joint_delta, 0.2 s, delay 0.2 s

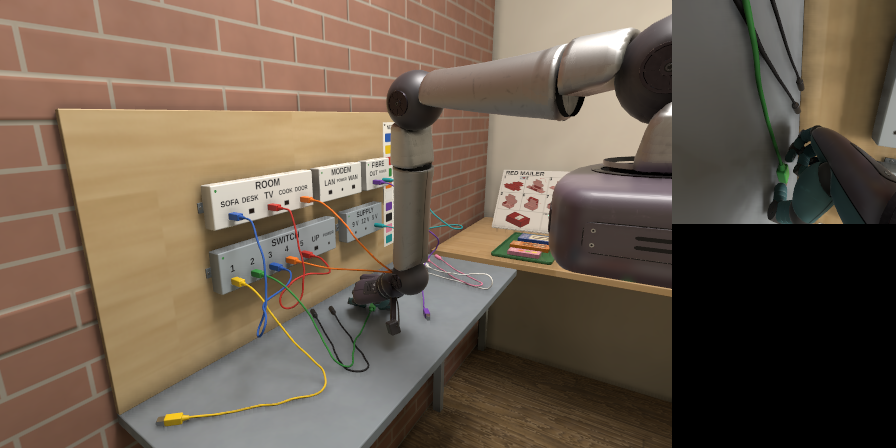R joints 11 90 -7 83 10 -50 -55, 595 -212 824, 25 -70 -67, 94 34 0, 18, tips 17 24 106, 17 69 108, 6 44 74, -10 40 66, -22 39 60. Torso joints 908. Base. Camera 80 568 1278, 61 -76 -24, -79 -62 -4

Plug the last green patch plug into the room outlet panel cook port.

R499500500500501500500495t501503500i501495500m500500500r500500500l501500500 B500500500
